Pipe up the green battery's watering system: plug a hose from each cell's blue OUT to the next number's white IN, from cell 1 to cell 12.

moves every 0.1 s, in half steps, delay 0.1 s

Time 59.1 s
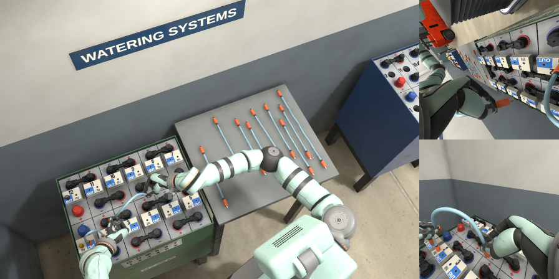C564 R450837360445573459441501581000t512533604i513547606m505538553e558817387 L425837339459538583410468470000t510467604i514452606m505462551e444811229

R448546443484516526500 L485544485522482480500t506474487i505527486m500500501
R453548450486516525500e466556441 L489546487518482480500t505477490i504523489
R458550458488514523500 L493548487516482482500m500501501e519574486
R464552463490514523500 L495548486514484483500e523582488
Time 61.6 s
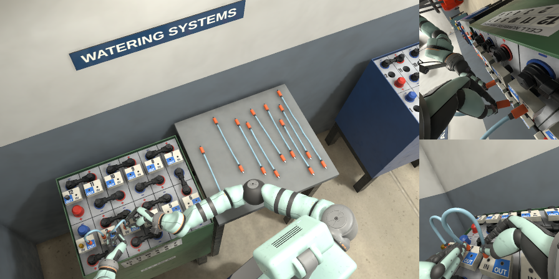C564 R432862342420545462457500590000t512531605i513546606m505539552e546838365 L419863333449531580416500446000t510468605i513453606m506462552e453840221

L514500495
R504498502 L510500497
L508498497
hold
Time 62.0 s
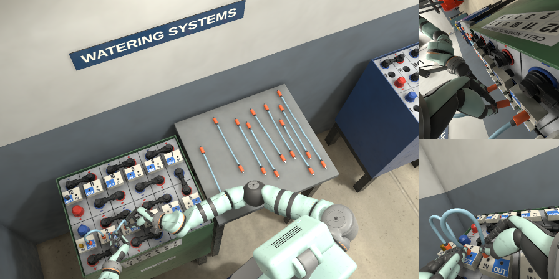C564 R432863343420545462457500590000t512531605i513546606m505539552e546840364 L421863332449531580416500446000t510468605i513453606m506462552e454841219

hold
hold
R502502498 L500502502
R500506498 L500506502
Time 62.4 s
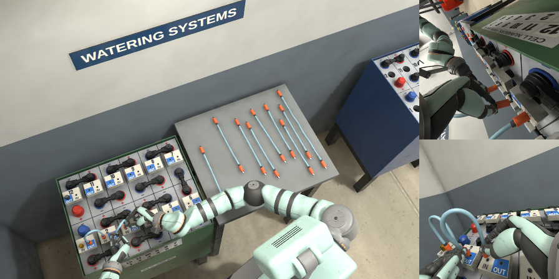C564 R432863343420545462457500590000t512531605i513546606m505539552e546840364 L422864332449531580416500446000t510468605i513453606m506462552e454841219

R500508498e493492495 L502506500
R502506498e494488497 L502506500
R504502500e496492496 L502504500
R502502500t504527488i506472486e496496496 L500502502t506473488i505526487
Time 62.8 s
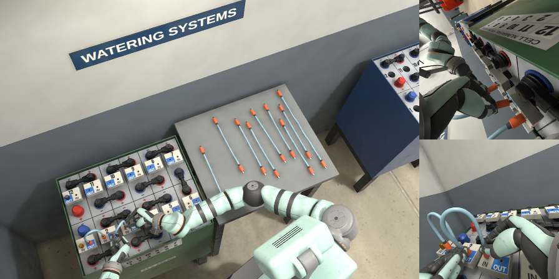C564 R432865342419545462457500590000t512531605i513546606m505539552e546839364 L422865332449531580416500446000t510468605i513453606m506462552e455842220

R498502500t505531485i507468482e494494497 L496500504t507469484i507530483
R496502500t505535481i508465478e491490495 L493498507t508465480i508533479
R496502498t506539476i509462473e491488495 L489498509t509461476i509537474
R496502496t507542472i510459468e491488493 L489500509t510458472i510539470
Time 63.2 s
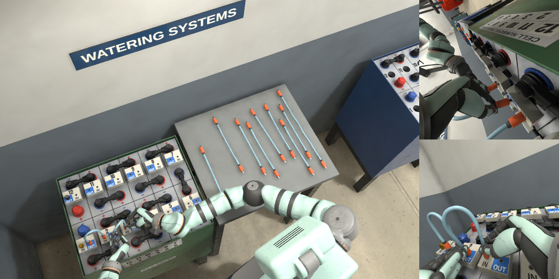C564 R431865343419545462457500590000t512531605i514546606m505539552e545838363 L421865333449531580416500446000t510468605i513453606m506462552e454843221

R494502499t508545468i511456463e489488493 L489502507t511455467i511542465
R494504499e491488493 L489502507
Re491490495 L493504507t510458470i510541468
R498506498 L494508505t509461475i509539473m500500501
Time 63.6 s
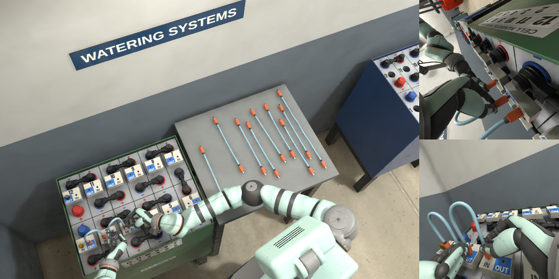C564 R430865342419545462457500590000t513532605i514547606m505539552e544835363 L418865334449531580416501446000t510467604i513453606m506462552e454843223

R498508500 Lt508465480i508535478
R498510500 L498510500t507469484i507531482m500500502
Lt506473487i506527486
Lt505478491i504522490m500501502
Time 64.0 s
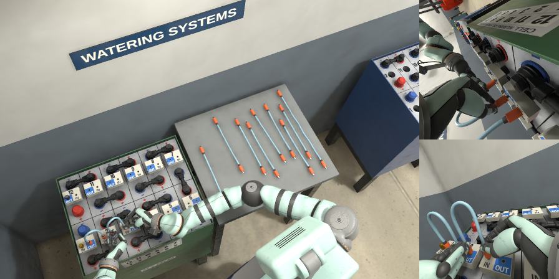C564 R430866342419545462457500590000t513532604i514547606m505539552e543834362 L418865334449530580416501446000t510468605i513453606m506462554e454844224

Lt504483494i503517493m500501502
Lt504488496i502512496m500501503
Lt504490497i501510497m500500503
R498510496 L496512500
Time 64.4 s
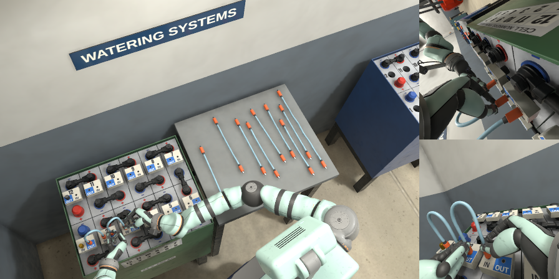C564 R430866342419545462457500590000t513533604i514547606m505539552e543834362 L418866334449530580416501446000t509469605i514453606m506463557e454844224

R499512494 L496514500
R499514494 L496514500m500500502e507516505
R500516496 L496516500e509520505
hold
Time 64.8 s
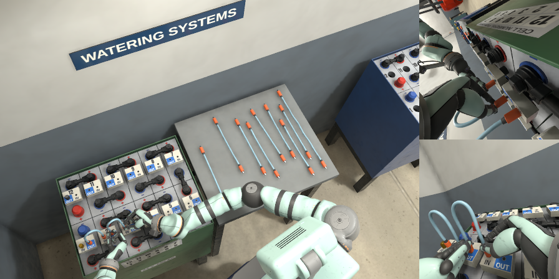C564 R430866341419545462457500590000t513533604i514547606m505539552e543835362 L418866334449530580416501446000t510468605i513452606m506463559e454846224

hold
hold
R494516499 L490516501
R492518499 L488520499
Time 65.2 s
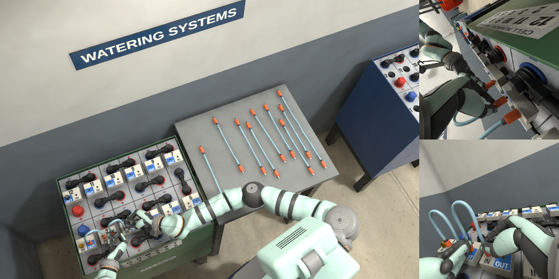C564 R431866341419545462457500590000t513533604i514548606m505539552e543835362 L418866334449530580416501446000t510467604i513452607m506463560e455847224

L488520497
R492520501 L488522499
hold
hold
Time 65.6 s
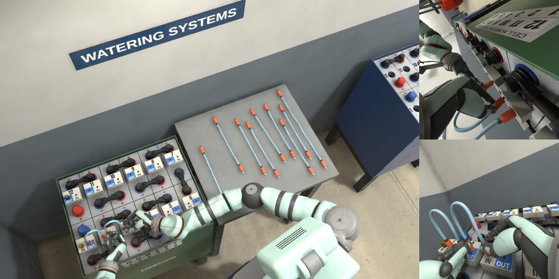C564 R430866341419544462457499590000t513533604i515548606m505539552e543835361 L417868333449530580416501446000t507466604i513452606m506463560e455848225

L492512505
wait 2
R496520502 L494512505
L496514504
R498522502 L499514506
R498522504
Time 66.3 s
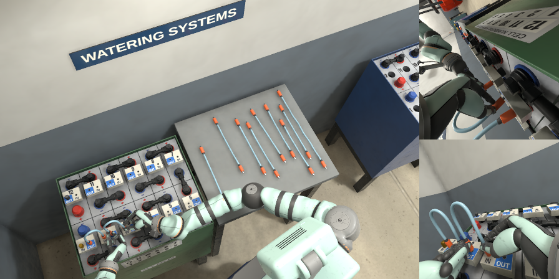C564 R430867341419544462457499590000t513533604i515548606m505539552e543835361 L418868333449530580416500446000t506467604i513454606m506463560e455848224

L497512506t508490498i501508498
hold
R496516500
Lt506492498i502508497
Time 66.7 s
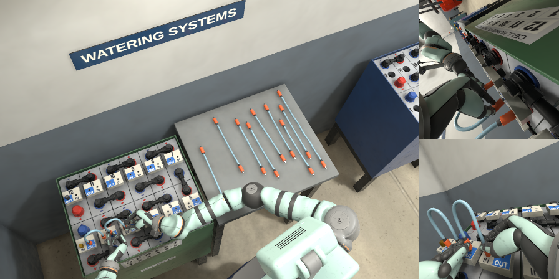C564 R431867341419545462457500590000t513533604i514548606m505539552e543836361 L418869333449530580416500446000t507465604i514455606m506463560e456848224

Lt504493498i502507497
Li501507497
hold
R498512498
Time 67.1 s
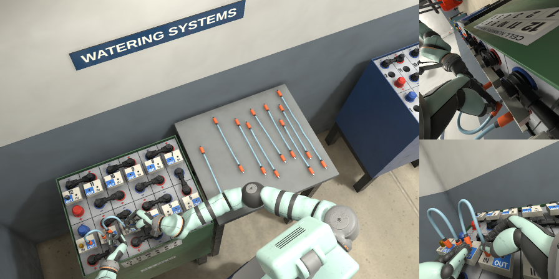C564 R431867341419545462457500590000t513533604i514548606m505539552e543836362 L418869334449531580416500446000t510464604i515457605m506463560e456848225

R498506498 Li501507498
R500502498e496492500
R502496498
R502494498
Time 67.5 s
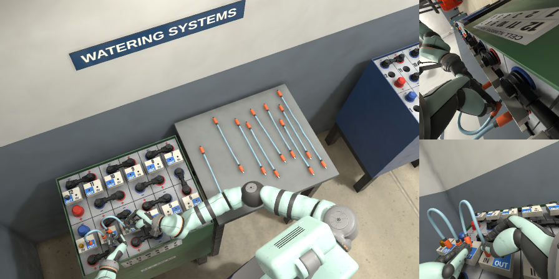C564 R431867341419545462457500590000t513533604i514548606m505539552e543834363 L418870334449531580416500446000t510464604i514457605m506463560e456848224

R504494498
R504492498
Ri512453463
hold
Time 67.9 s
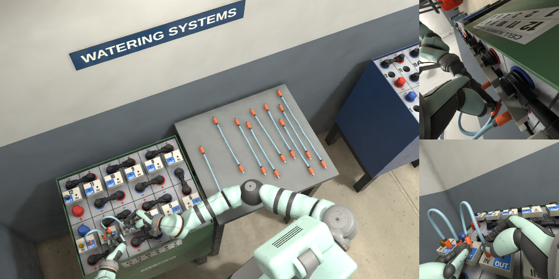C564 R430867341420546462457500590000t512534604i513548606m505539552e543834363 L417870334449531580416501446000t510464604i514457605m506463560e456848224

hold
L504496500
hold
hold
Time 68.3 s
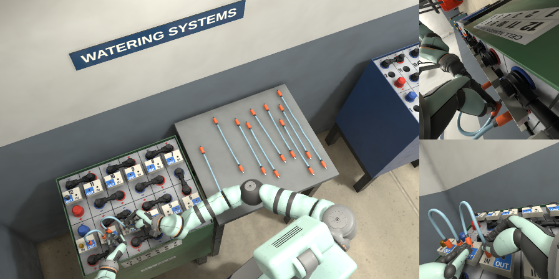C564 R430866341420546462457500590000t512535604i513549607m505539552e543834363 L418870334449531580416501446000t510464604i514458605m506463560e456848224

hold
L504496500
hold
Li501505498
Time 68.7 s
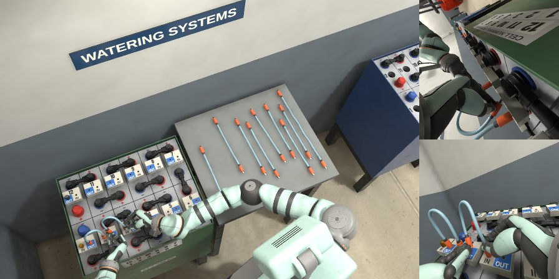C564 R430866341420546462457500590000t512535604i513549607m505539552e544834363 L418870334449531580416500446000t510464604i514458605m506463560e456848224

Lt503493498
hold
Lt503499499i500499500m500500501
Lt503507500i499490501m500500502
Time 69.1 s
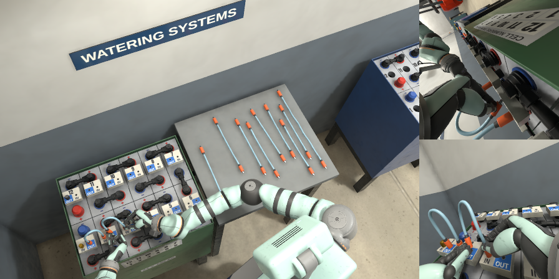C564 R430866341420546462457500590000t512535604i513549607m505539552e544834363 L418869334449531580416500446000t509465604i515459605m506463560e456848224

Lt502512500i498482502m500500503
Lt502511500i499485500
Lt501508500i499489499
Lt501504500i500498499
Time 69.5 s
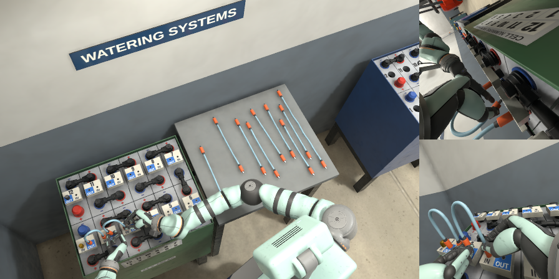C564 R430866341420545462457500590000t512535604i513549607m505539552e544834363 L418870334449531580416500446007t512475604i513446606m506463562e456848224

Lt501501500
Lt500499500
Li500501500
Li499502500
Lt500499500
L502494500
L500484504
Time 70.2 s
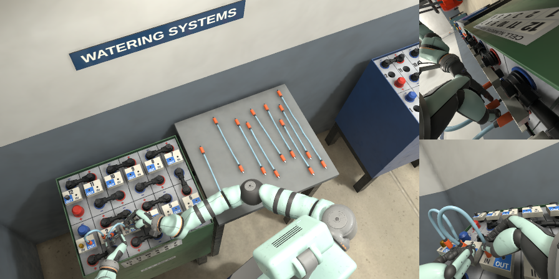C564 R430866341420545462457500590000t512535604i513549606m505539552e544834363 L418870334449531580416500446010t512476604i513445605m506463563e456848224

L499474508
L501474508
L503478506
L502484504
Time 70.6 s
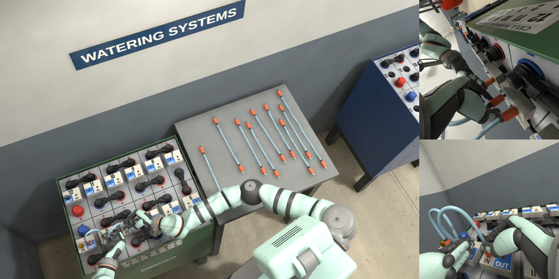C564 R430866341420545462457500590000t512535604i513549606m505539552e544834363 L417865336449531580416500446009t513476604i513445605m506463563e454845225

hold
hold
hold
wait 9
Lt500502500i500499500
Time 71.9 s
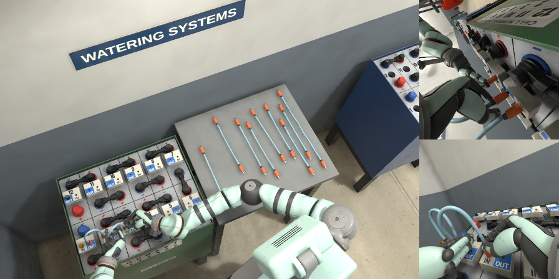C564 R430866341420545462457500590000t512535604i513549606m505539552e544834363 L417864336449531580416500446009t513476604i513445605m506463563e453845225

R504494502 Lt500506500i500494500
R505494506
R517490510e511510515 L504494500
R532482517e527520530 L506490499498500500500t500504500
R543474524t508540471i511454465e536524537 L510478503488502497500
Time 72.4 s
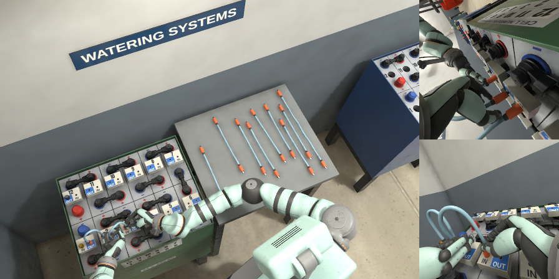C564 R433866342420546461457501590000t512535604i513548606m505539552e546837366 L417864336449532580416500446016t513480604i513440605m506463563e453844225

R551468533t507537475i510457470m500499501e540524540 L515466505477502492500t500504501
R554466539t507536476i510458471e540522536 L519460506471502491500t499504501
R554462541t507538475i510457470e535518531 L523458510469504491500
R518488504500500502500t507539473i510457468e493498493 L518490504502500504500t498503500 B500500500
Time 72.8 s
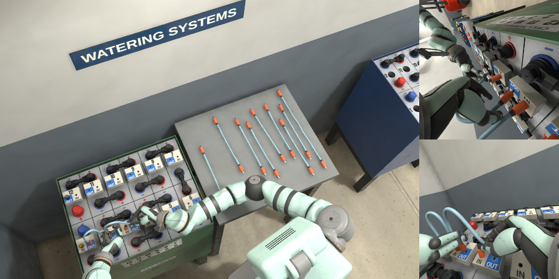C564 R436864344421547460456501590000t512533604i513547606m505538553e552842371 L417860336454551573415497448019t514483605i513440605m506463563e446827227

R516492500t508541472i511456467
R529480509t508541471i511455466 L512498497506498503500t499501500
Lt500499500
Rt508542470i512455464 Lt500498500
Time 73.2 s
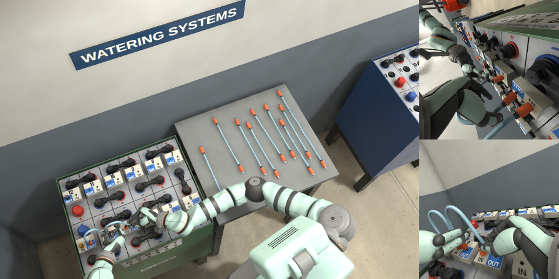C564 R435865343421546460456501590000t512534604i513547607m505538553e550841368 L418861336452544576415498447020t512484605i513440605m506463563e448831225

Rt508542469i512454463
R523484512t508543468i512454462
hold
R521484510
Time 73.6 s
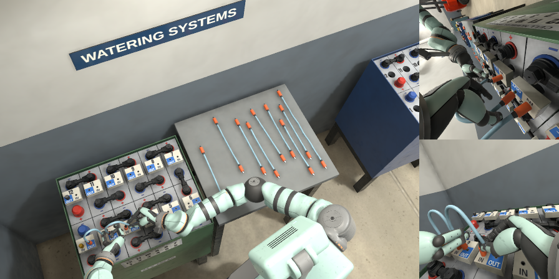C564 R434865343421546460456501590000t512534604i513547607m505538553e549841368 L418861336452544576415498447019t512483605i513440605m506463563e448831225

R519486510i512453462
R519486510 L508492499
R519486510
R517488508
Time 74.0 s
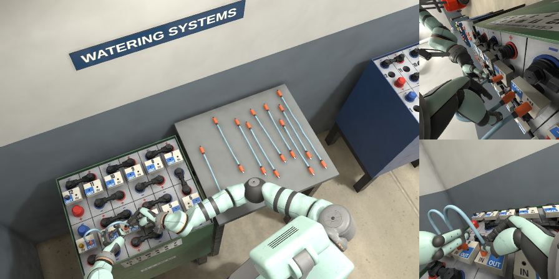C564 R434866343421546460456501590000t512534604i513547607m505538553e549841368 L418861336451544576415498447019t512483605i513440605m506463563e448832225

R515488509
R515488509
Rt508542469i512454463
Rt508541471i511456467 Lt500498500i500501500
